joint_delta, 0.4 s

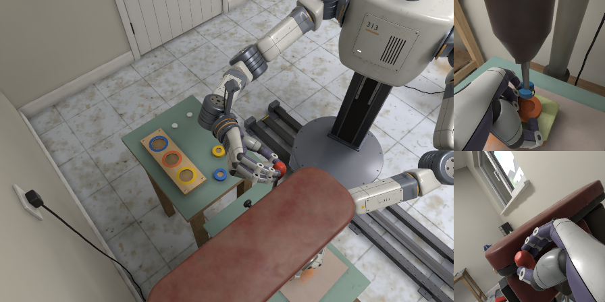R joints 71 19 -39 55 122 -47 4, 736 -24 1104, -14 98 -16, 91 19 36, 22, tips 15 27 124, 24 65 125, 6 64 125, -10 41 57, -22 41 52. L joints 59 18 -66 62 24 -48 96, 770 77 722, 30 -48 -82, -85 -52 0, 25, tips 16 -20 107, 16 -75 108, 6 -45 63, -11 -43 56, -22 -42 51. Torso joints 565. Base. Camera 1076 112 1734, -43 -33 -84, -58 81 -3

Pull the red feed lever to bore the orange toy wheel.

R362511573664485511152486t502522493i498487496m500490496r500501499l500501499 L499498499494498504500485t500488496i502514495m500500500r500500500l500500500 B500500500
